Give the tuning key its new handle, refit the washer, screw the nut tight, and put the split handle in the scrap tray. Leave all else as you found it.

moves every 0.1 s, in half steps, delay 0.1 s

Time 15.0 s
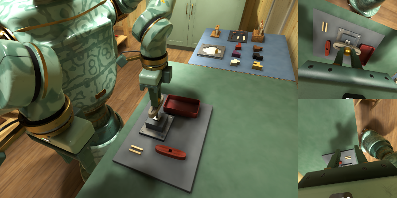C542 R460585296500600500408500540044e392552285 L499597351500600500532500595022e516518417

hold
hold
L499496503
L499494503
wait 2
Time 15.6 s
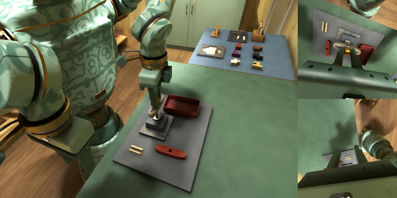C542 R460585296500600500408500540044e392552285 L499596351500600500532500595022e516518418

hold
L498498501500548500512
L498498501500598500500
L501500502502620499500
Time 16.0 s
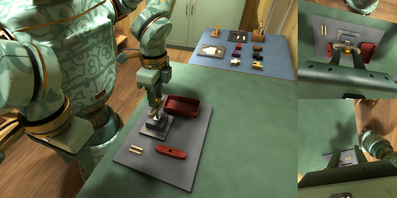C542 R460585296500600500408500540044e392552285 L498596351500600500563500578034e519522418

L501500502502620499500
L498500501502622499500
L498500501499622498500
L500500500499622498500
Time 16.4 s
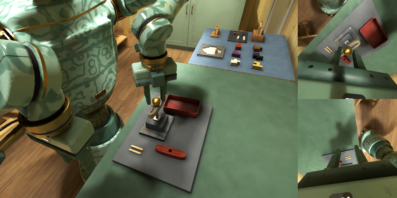C542 R460585296500600500408500540044e392552285 L499596351500600500600500500034e524532418

L500500500502622499500
L500500500502622499500
L498500501500622500500
L499500503500622500500
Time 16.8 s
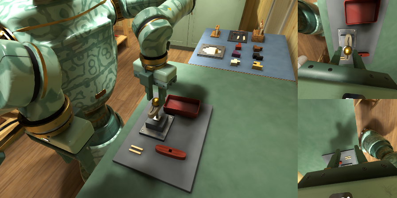C542 R460585296500600500408500540044e392552285 L499596351500600500562500422034e526542418

L499500503500622500500
L500500500499622498500
L500500500501622497500
L498500501502622499500
